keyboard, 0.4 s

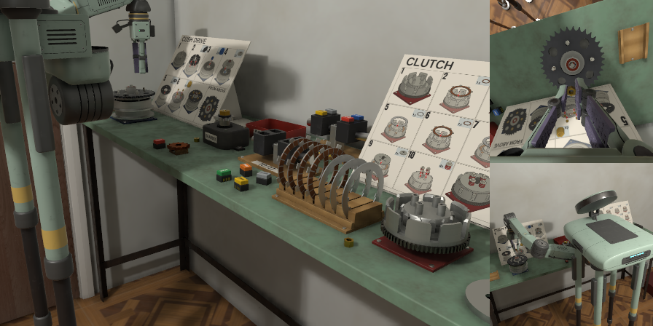R -340 186 1569, 0 100 -1, -38 0 93, 13. Base. Camera 356, 0 31 95, 100 -1 0

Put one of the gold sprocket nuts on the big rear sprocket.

> d2 f17 w10 q5 x13
